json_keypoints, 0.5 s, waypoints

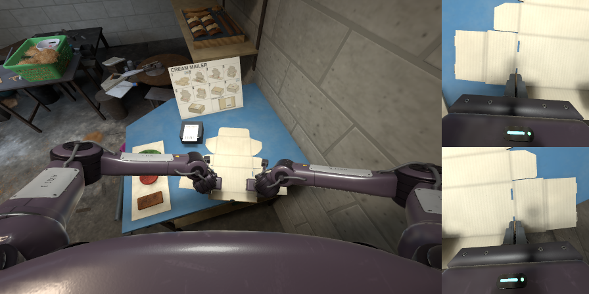R 394 -160 44, 33 -2 -94, -7 -100 0, 3. L 405 49 46, 33 -2 -94, -7 -100 0, 3. Base. Head 0 56. Camera 125 -1 765, 56 0 -83, 0 -100 0
{"right": {"points": [353.5, -158.0, 157.3, 394.4, -149.1, 44.2, 392.8, -171.8, 44.2]}, "left": {"points": [365.1, 51.9, 159.2, 404.4, 38.0, 46.1, 406.0, 60.6, 46.2]}, "base": [0.0, 0.0, 0.000], "head": [0.001, 0.976]}

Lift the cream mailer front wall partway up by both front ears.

{"right": {"points": [406.0, -176.2, 171.9, 429.6, -146.3, 54.0, 425.5, -207.9, 53.7]}, "left": {"points": [421.4, 62.8, 173.7, 440.1, 29.6, 55.8, 444.3, 91.2, 55.2]}, "base": [0.1, -0.2, -0.001], "head": [-0.001, 0.976]}
